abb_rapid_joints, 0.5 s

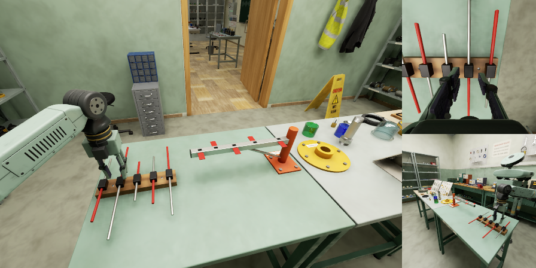R joints -78 101 78 102 76 99 -30, 664 212 864, 0 -1 -100, -7 100 -1, 40. Torso joints 550. Base. Camera 243 -12 1295, 80 -11 -58, -14 -99 0
MoveAbsJ [-78.5,101.0,77.9,102.0,76.1,99.0,-29.8], vmax, fine, tool0;
g_MoveTo 39.5;
Set_torso [549.5];
Set_base [0.0,0.0,0.0];

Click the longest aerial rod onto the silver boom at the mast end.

MoveAbsJ [-78.8,98.9,80.8,104.2,78.8,96.7,-30.7], vmax, fine, tool0;
Set_base [-0.1,0.1,0.0];
